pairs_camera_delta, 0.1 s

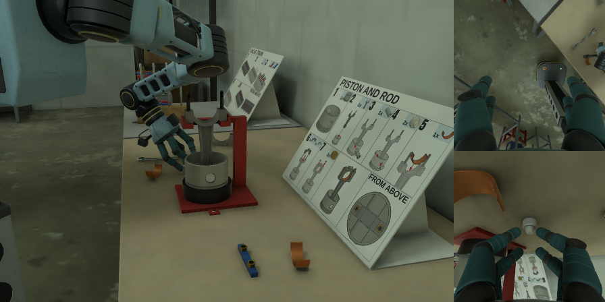R -109 25 1084, 60 80 7, 30 -31 90, 22, tips 19 -20 130, 19 18 130, -19 18 130, -19 -18 130. L -518 -401 1148, 0 95 32, 85 17 -50, 112, tips 19 66 131, 19 -66 131, -19 -66 131, -19 66 131. Base. Camera 416, 0 -95 -33

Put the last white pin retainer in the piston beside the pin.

R: position x=+2 y=+8 z=+4 rotation rx=-2.1 ry=+2.0 rz=-7.3 grip=+9 thumb thumb_x=+0 thumb_y=-3 thumb_z=+1 index index_x=+0 index_y=+6 index_z=+1 middle middle_x=+0 middle_y=+6 middle_z=+1 ring ring_x=+0 ring_y=-6 ring_z=+1 | L: position x=+0 y=+0 z=+0 rotation rx=+0.0 ry=+0.0 rz=+0.1 | base forward=+0 left=+0 turn_left=+0.0
